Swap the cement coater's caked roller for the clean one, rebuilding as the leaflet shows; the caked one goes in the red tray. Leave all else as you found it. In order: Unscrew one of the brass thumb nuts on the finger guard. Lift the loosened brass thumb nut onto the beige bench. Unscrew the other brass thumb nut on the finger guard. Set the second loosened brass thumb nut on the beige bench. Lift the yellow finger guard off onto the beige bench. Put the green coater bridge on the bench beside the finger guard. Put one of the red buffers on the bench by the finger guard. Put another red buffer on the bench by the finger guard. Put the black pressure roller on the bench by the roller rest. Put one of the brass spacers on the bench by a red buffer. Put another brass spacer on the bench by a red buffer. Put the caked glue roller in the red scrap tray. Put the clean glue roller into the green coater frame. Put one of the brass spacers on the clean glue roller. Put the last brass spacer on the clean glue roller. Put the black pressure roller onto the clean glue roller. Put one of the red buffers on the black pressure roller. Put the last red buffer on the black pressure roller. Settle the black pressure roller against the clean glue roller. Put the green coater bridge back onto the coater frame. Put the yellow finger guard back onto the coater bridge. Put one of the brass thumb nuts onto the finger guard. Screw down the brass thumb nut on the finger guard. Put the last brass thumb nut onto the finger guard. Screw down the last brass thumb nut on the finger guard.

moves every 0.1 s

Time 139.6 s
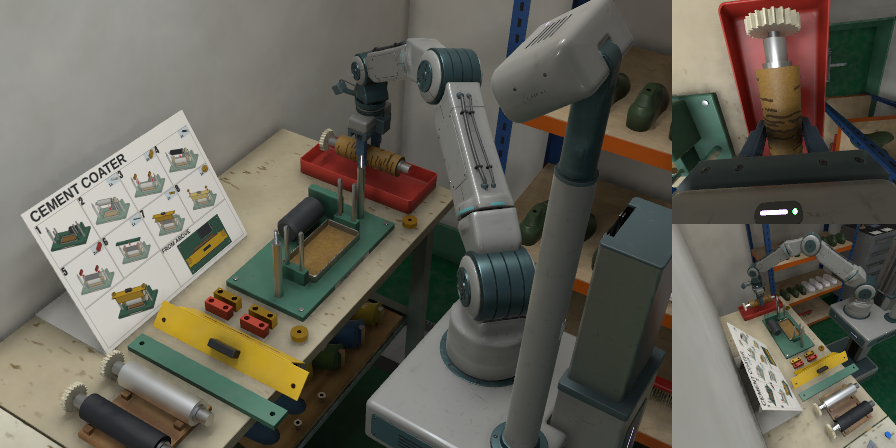C538 R516781673500600500556500583047e545686598

R501505499501500501500e505502504
R501514500
R501520500
R499518500
R499514499
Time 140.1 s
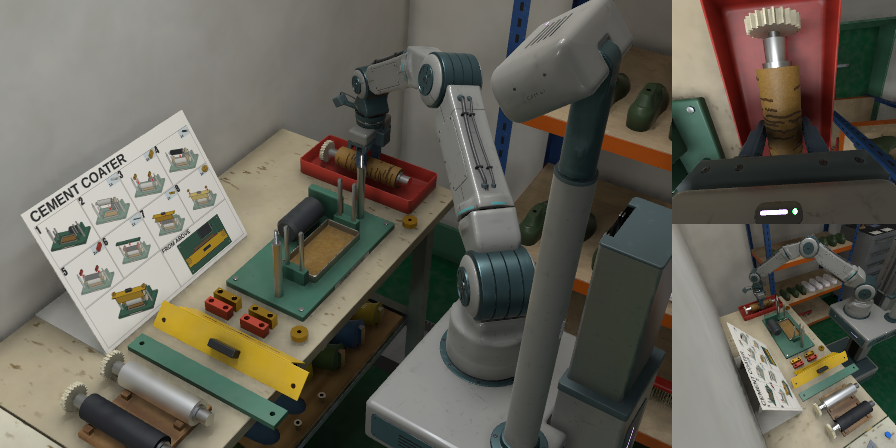C538 R516789673500600501556500583047e546689600

R501507499
R501502499
hold
hold
R500500500501501501513
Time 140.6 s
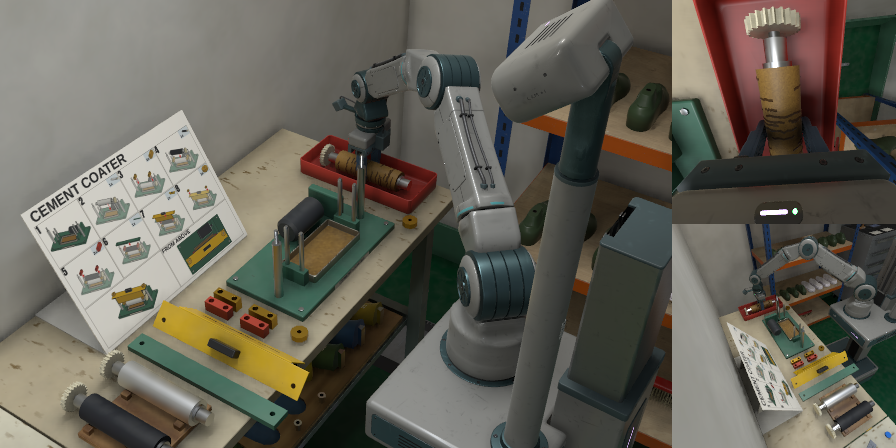C538 R516792673500600501556499583049e545691601

hold
R500500499500500501500
R500497500
R500487500
R500474499
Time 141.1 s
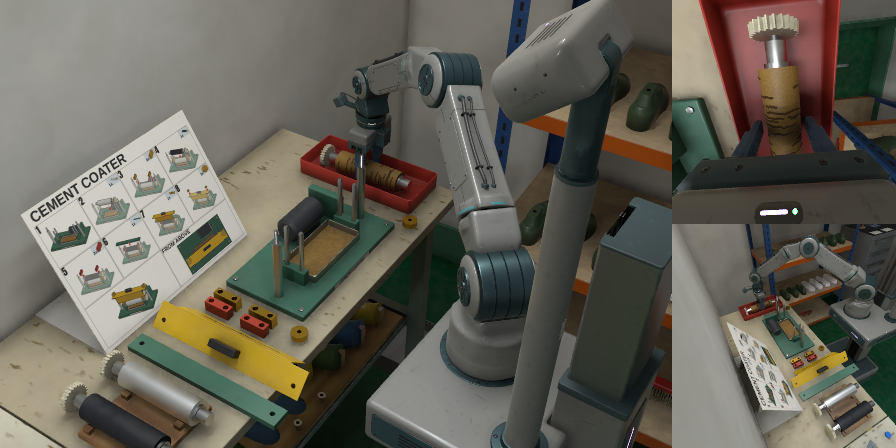C538 R516788673499600501556499583060e546689600

R500460499
R500450500
R500445499
R499446496
R495452487
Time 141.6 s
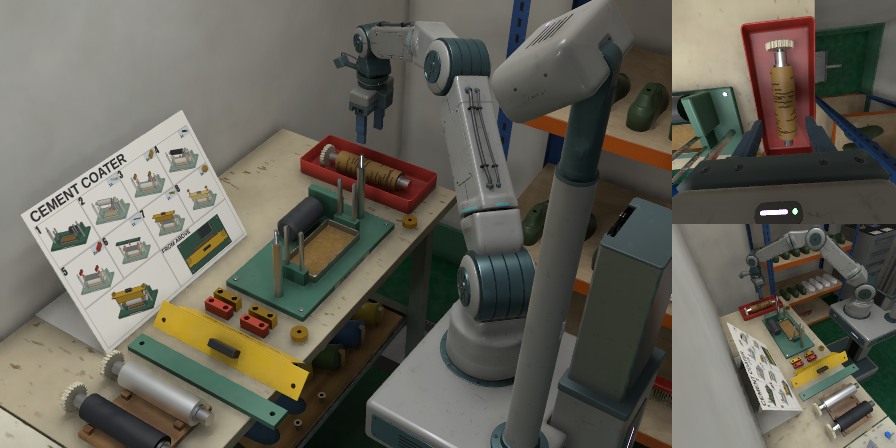C538 R516764672499600501556499583060e547679593

R489459477
R482469465
R478477456
R476485451
R475491450
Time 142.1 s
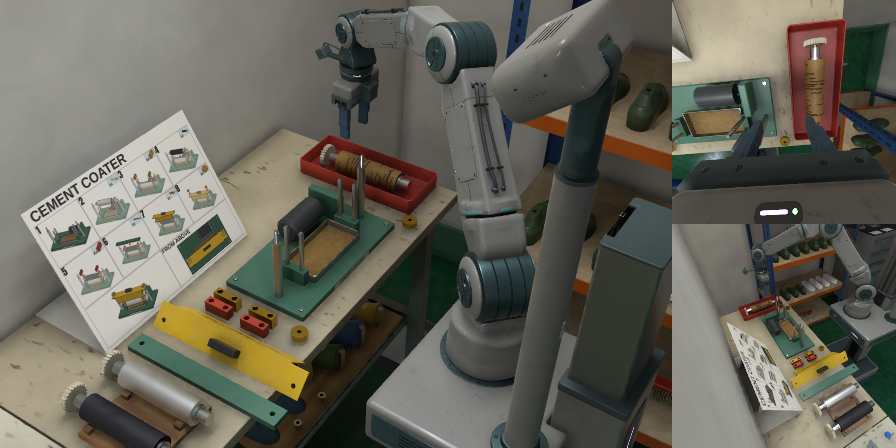C538 R505748651499600501556499583060e545664578

R475496449
R475498449
R475499449
R475500449
R475500449
